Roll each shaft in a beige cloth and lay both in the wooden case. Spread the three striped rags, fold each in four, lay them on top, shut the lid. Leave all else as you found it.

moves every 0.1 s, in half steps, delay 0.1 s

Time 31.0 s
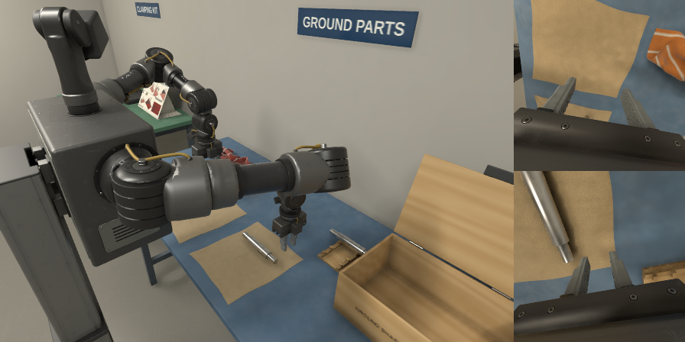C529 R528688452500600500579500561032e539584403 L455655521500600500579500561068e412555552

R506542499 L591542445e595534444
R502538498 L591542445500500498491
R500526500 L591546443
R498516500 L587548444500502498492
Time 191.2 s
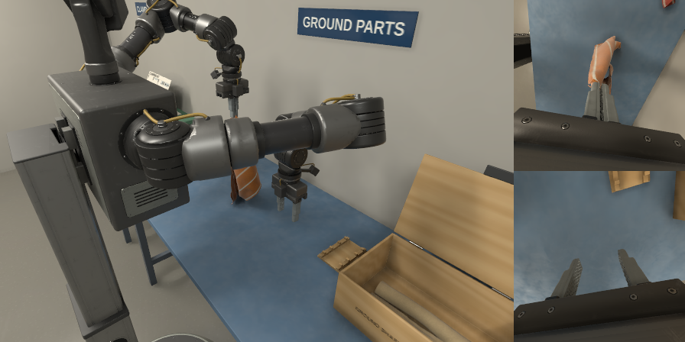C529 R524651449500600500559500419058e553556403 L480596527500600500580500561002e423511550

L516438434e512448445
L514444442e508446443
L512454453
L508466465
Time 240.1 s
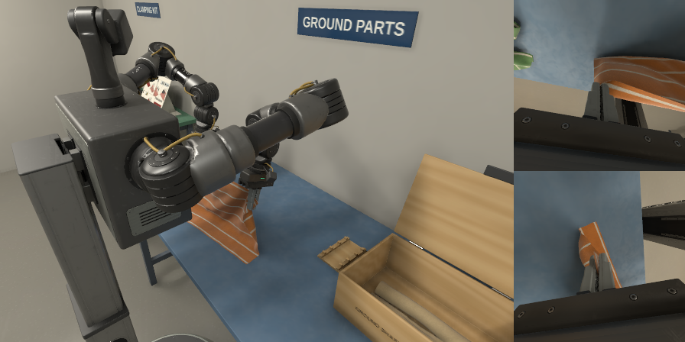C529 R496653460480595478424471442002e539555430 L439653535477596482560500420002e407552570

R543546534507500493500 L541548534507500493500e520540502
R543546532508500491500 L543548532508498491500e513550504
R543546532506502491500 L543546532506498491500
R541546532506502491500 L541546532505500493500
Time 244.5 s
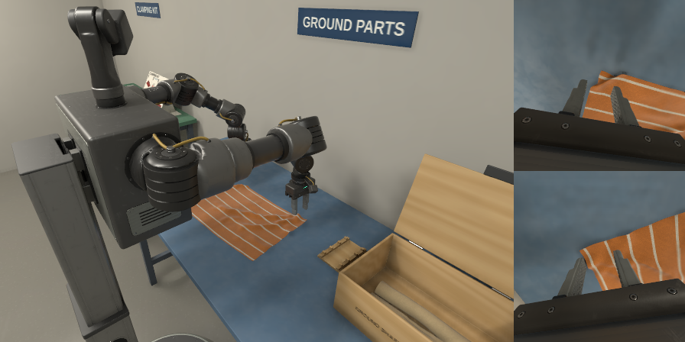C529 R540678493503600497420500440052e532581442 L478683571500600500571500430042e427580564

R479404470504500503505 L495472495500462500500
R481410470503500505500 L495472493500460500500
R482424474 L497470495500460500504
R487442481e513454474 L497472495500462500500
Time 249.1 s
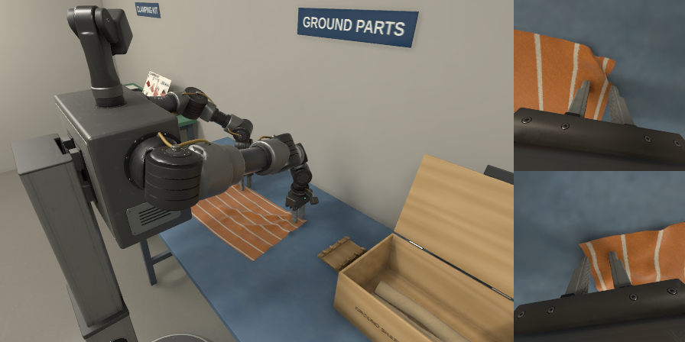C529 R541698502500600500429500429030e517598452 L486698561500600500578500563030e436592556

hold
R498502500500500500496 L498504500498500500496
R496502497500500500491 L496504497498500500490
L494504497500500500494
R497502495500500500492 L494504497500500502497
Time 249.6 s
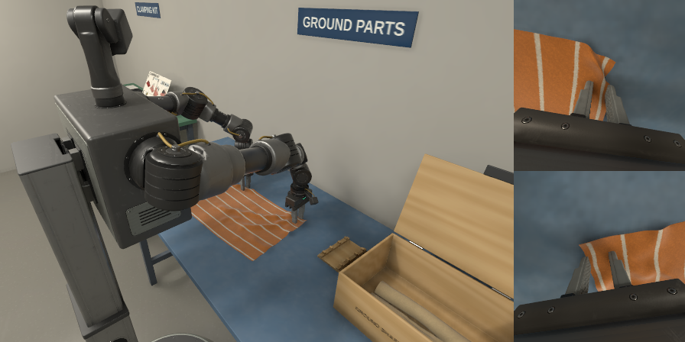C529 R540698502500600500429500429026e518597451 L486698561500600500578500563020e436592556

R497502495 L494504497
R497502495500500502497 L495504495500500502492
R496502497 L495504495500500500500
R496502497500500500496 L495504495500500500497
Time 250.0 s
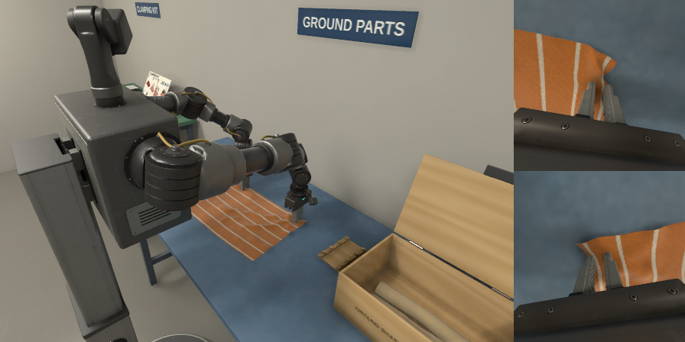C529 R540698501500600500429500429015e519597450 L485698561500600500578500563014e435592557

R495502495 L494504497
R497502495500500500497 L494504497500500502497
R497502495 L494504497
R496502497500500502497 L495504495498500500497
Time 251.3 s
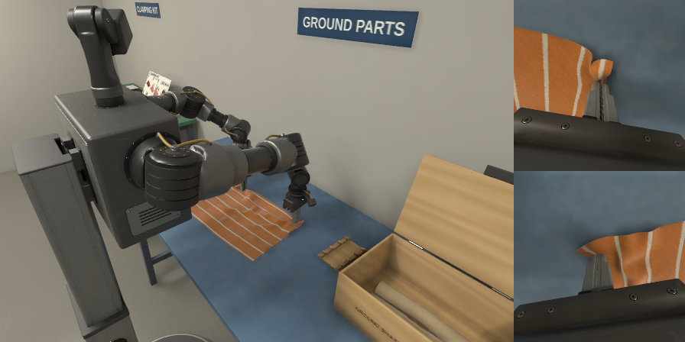C529 R538698499500600501429500429000e522596448 L483698559500600500578500563002e434592558

R498496498
R500486498500500500518
R502478502
R501472504500500500536
R501476506
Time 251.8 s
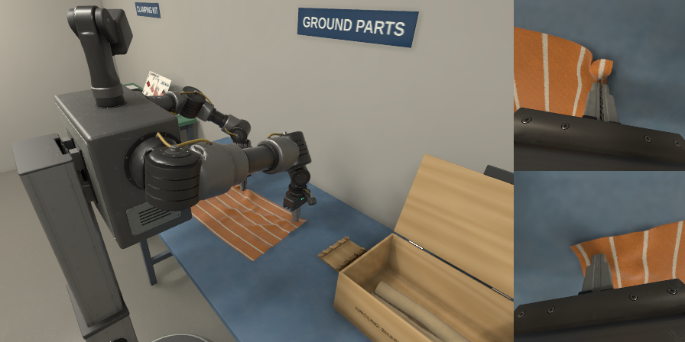C529 R538695499500600501429500429000e524594448 L483698559500600500578500563002e434592558

R503480507
hold
R500496502
hold
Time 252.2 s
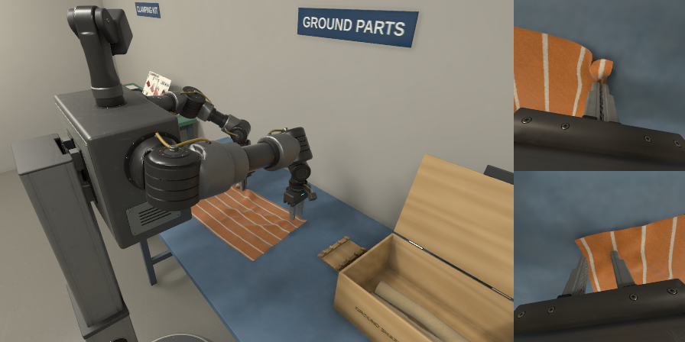C529 R538691500500600501429500429036e524591448 L483698559500600500578500563002e434592558

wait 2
R502512502
R504524503
R504530503
R504524503
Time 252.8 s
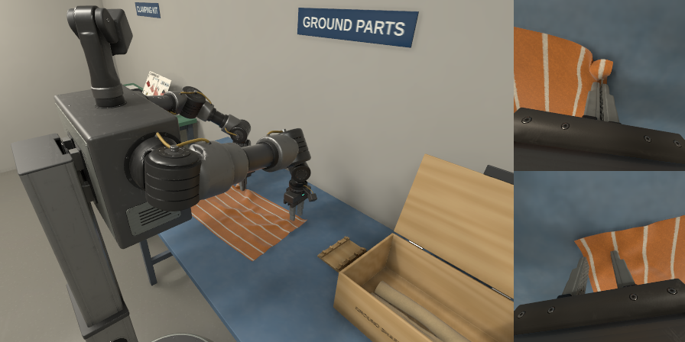C529 R538694500499600501429500429036e523593449 L483698559500600500578500563002e434592558

R500518500
R498514500
hold
R500504500
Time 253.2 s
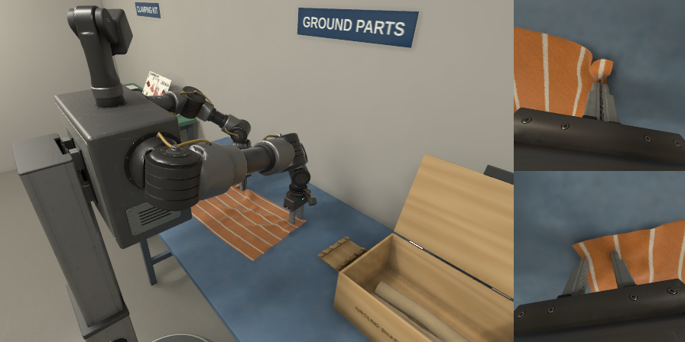C529 R539698501500600501429500429036e520596450 L483698559500600500578500563002e434592558

hold
hold
R500504498500500500495
R498504498500500500490
R497504495498500500490
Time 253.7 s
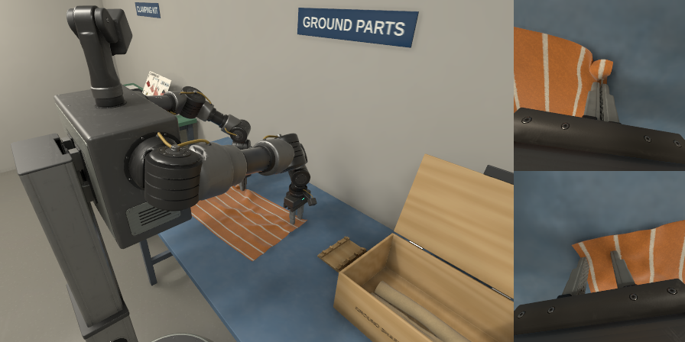C529 R539698501500600501429500429031e520597450 L483698559500600500578500563002e434592558

R497504495498500500497
R497504495
R497504495500500500497
R495504495
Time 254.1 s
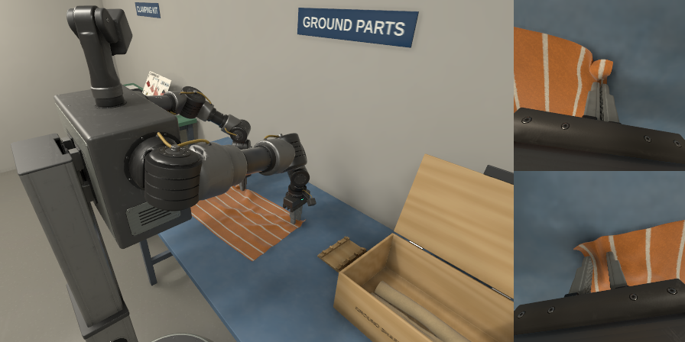C529 R538698500500600500429500429020e521596449 L483698559500600500578500563002e434592558

R495504495500500500495
R495504495
R497504495500500502496
R497504495
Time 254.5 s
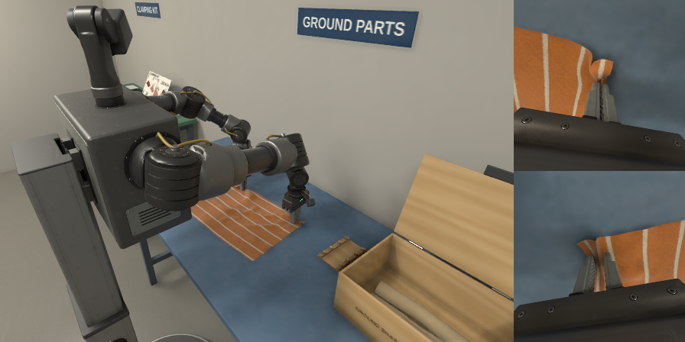C529 R537698499501600500429501429011e522596448 L483698559500600500578500563002e434592558

R497504495500500500497
R495504495500500500500
R495504495500500500497
R497504495
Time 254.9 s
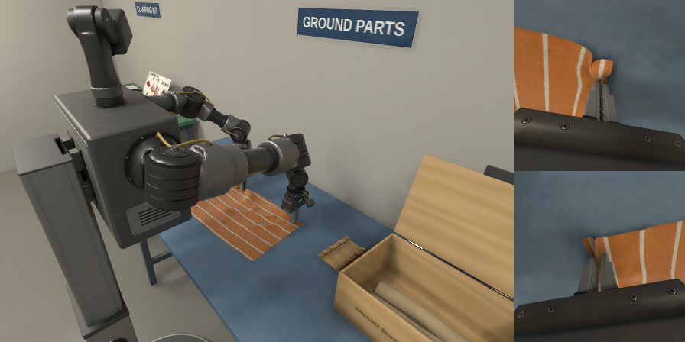C529 R536698498500600501429501429002e524595447 L483698559500600500578500563002e434592558

R497504495
R497504495
R495504495
hold
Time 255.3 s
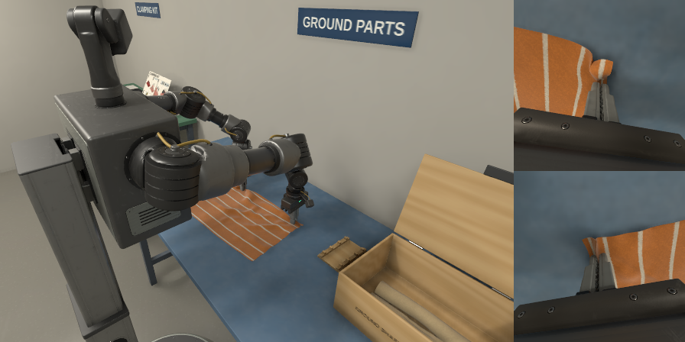C529 R536698498500600501429501429002e525595446 L483698559500600500578500563002e434592558

hold
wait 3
R497490495 L493492495500500500500
R492478490500500498500 L486478489502500498500
R488466488502500498500 L482464487503500496500
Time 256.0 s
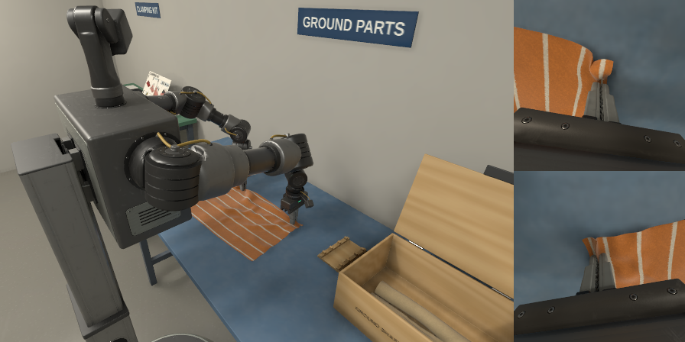C529 R535697497500600501429501429002e525594446 L483697559500600500578500563002e433592558

R486462485505500497500 L483458483503500496500
R485458483 L481456482503500496500
R483460483503500496500 L477458480503500496500
R479462480505500497500 L472460477505500495500
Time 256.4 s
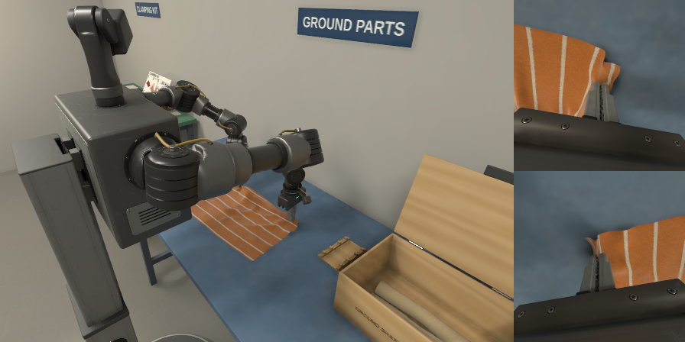C529 R533690495502600503429504429002e532588441 L479690556502600502578497563002e428586563

R474462475505500495500 L466460472505500493500
R469460468507500493500 L459462466507500493500e462470522
R464462465508500491500 L458464462508500491500e466472518
R462468463510500492500 L456470462508500491500
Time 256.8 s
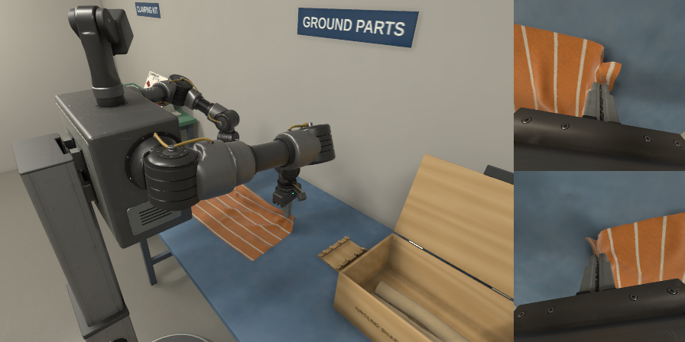C529 R528682490506600506430509430002e538582435 L473682551507600506577491563002e420581567

R462476463510500490500 L454476461508500489500
R462482463510500490500e511482486 L452484459508500489500
R458490460510500490500e505488493 L450490459510500488500
R459498458510500488500e500504498 L450498459510500488500
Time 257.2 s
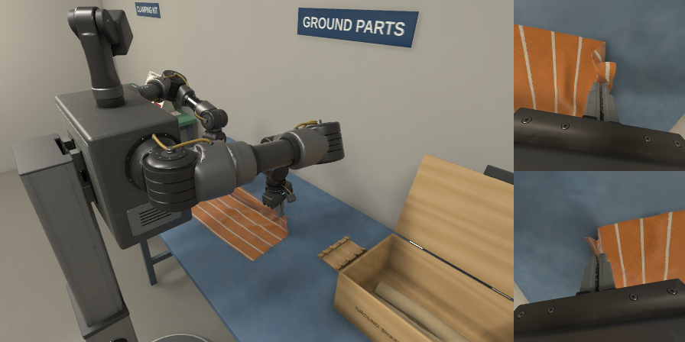C529 R520677483513598514431519431002e541579430 L464677543514598512576481562002e414578570

R459506458510500488500e499512504 L449508458510500490500
R459514458510500488500 L451514457510500490500
R462518461510500490500 L454518459510500490500
R464522465508500491500 L458522464510500490500
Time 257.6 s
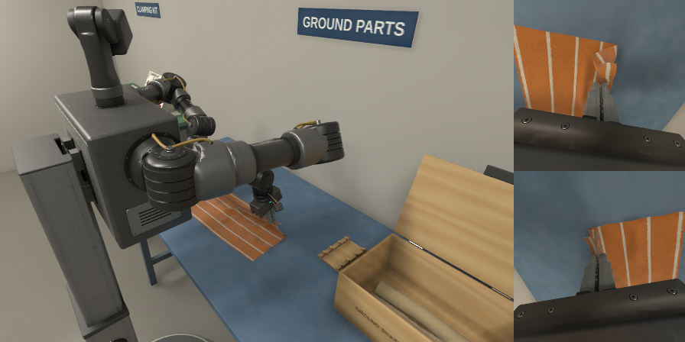C529 R512677475521595521432530433002e541580431 L454677534522596519574471560002e414581570

R467524470508500491500 L459526468508500491500
R471528470505500493500 L464526471505500493500
R474528473505500493500 L468528474505500495500
R478530476503500494500 L470530476505500497500
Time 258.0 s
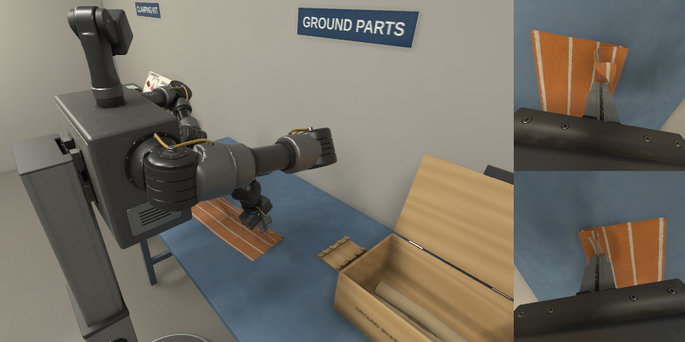C529 R505682468526593527434537434002e537586435 L446682528529593524572463559002e419589567

R480530478503500494500 L472532477505500497500e555530463
R482532478503500496500 L474532477505500497500e571524456
R483530481503500496500 L475530481505500497500e572524450
R487530481 L478528484e548530458
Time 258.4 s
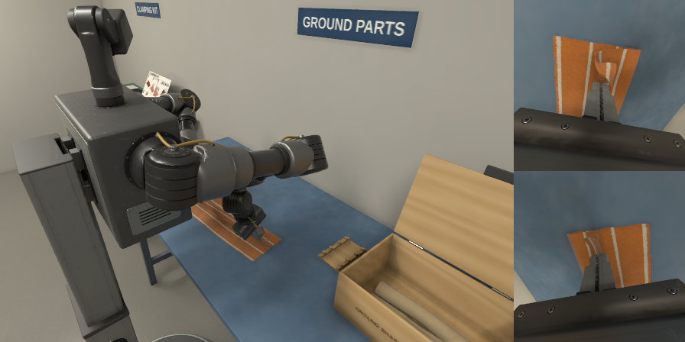C529 R500688464529591529436541435002e533593438 L441688523532591526571459558002e429596560

R489528484 L482528487e528530470
R490526488 L483528491e512532480
R490524488 L485526493e504530487
R495516493 L489516496
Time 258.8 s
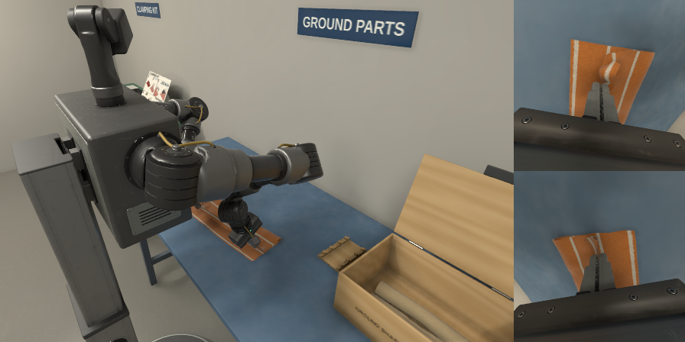C529 R498693461530591530436542436002e530599439 L437693520533591527570458557002e436602553

hold
hold
hold
hold
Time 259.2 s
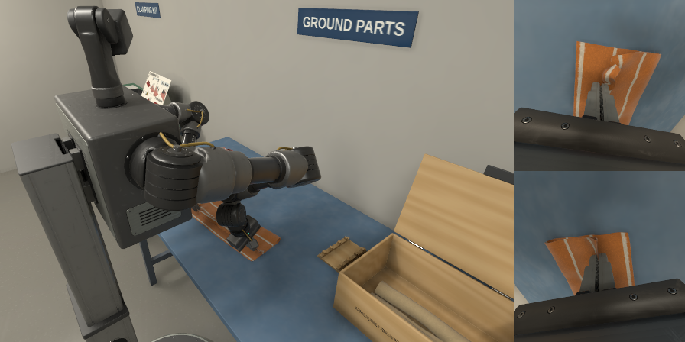C529 R497695460530591530436542436002e530602439 L436695519533591527570458557002e436604552

R503498496491500506507 L496500501494500509507
R501498494483500513514 L494498499487500518514e391482576
R501496496480500519500 L496496501482500521500e379486576
R499500496480500521500 L496498499480502523500e406492548
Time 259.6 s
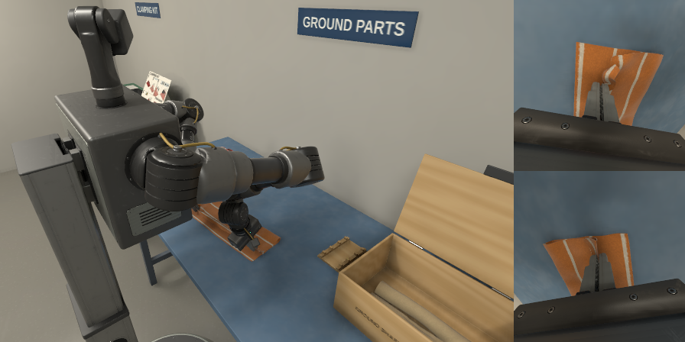C529 R497695460526593526435536434004e532600436 L436695519527593524572464559004e427603559

R498500498480500523500 L499500496480500523500
R497502495482500521500 L499498494480500521500
R492500490487500514500 L492498488488500512500
R484498485 L482498485
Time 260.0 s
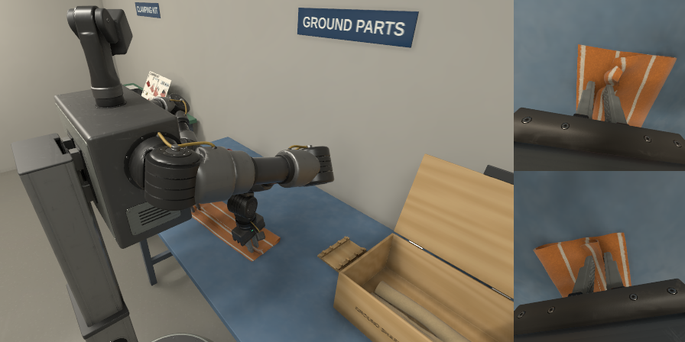C529 R496695459512598513431518430016e537597431 L435695518513599511576483562016e414600566

R477498482500500502500e495500507 L475500481
R478500478 L477500482
R480500478 L479500480
R482498478 L479496480498500502500
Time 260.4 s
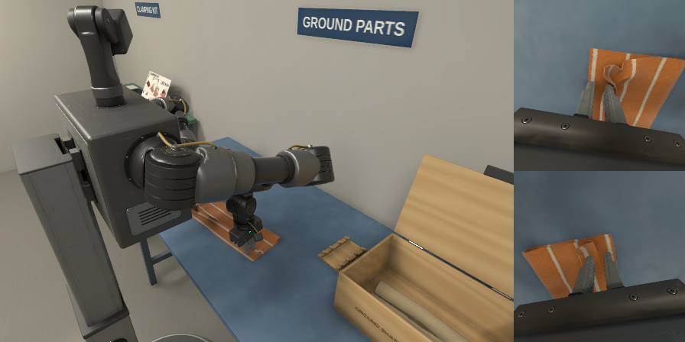C529 R493695456510599511430514430016e537597431 L431695515511599509577486562016e414602565

R483486481495500503500 L481484482495500505500
R484474485491500506500 L482470489492500511500
R488460490488500512500 L487458492489500514500
R494452491487500514507 L492450497489502514508
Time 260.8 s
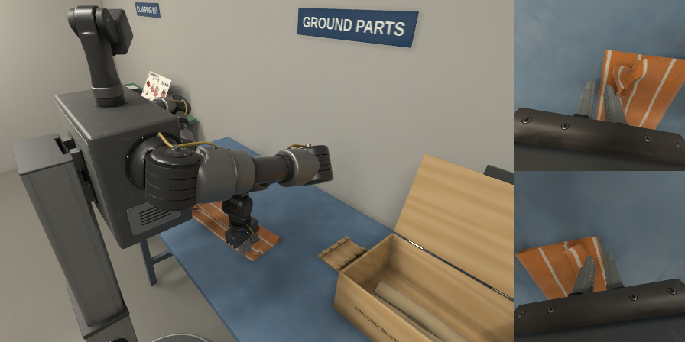C529 R489693452507599508430511429016e537596432 L427692512508600506577490563016e416600565

R511446494490504510500 L501446514492510511500
R528446493493506507515 L508444534495520507520
R546440494495510503500 L513440555497530504500
R558432494498514502509 L515436566500536500511
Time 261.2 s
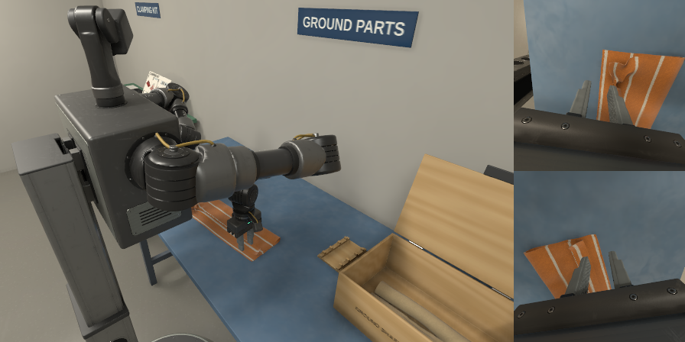C529 R491683450500600501428501431036e541587429 L427682514500600500582500558035e414589569

R560434494500514500500e531428451 L517438566500536500500
R554442493500512500505 L516444560500532500504
R544454494500508500500 L512456547500524500500
R531468497500508500500 L508468534500516500500
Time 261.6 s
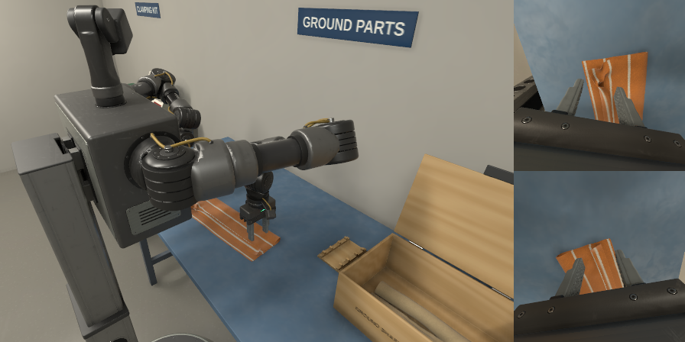C529 R502670449500600500422500437050e547573420 L430670527500600500593500537050e401576574

R516482499 L505482519500510500500
hold
hold
R500500500
